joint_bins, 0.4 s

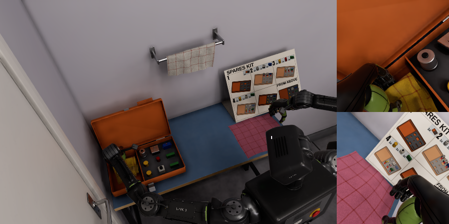R joints 129 81 -110 132 79 -73 51, 399 -292 85, 2 2 -100, 100 5 2, 45, tips 15 17 124, 21 77 126, 4 77 125, -13 78 121, -28 80 109. L joints 82 54 -61 49 82 -74 -20, 600 499 30, -8 2 -100, -98 19 9, 28, tips 15 -25 124, 21 -68 125, 4 -67 124, -12 -69 122, -28 -71 109. Torso joints 228. Base. Camera -304 486 1152, 69 -21 -69, -42 -89 -15

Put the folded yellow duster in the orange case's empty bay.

128 128 128 129 127 128 128 120 128 128 128 128 128 128 128 128 128 128 128 128 128 128 128 138 131 122 131 131 126 131 85 128 128 128 128 128 128 128 127 128 128 128 128 128 128 128 129 128 128 128
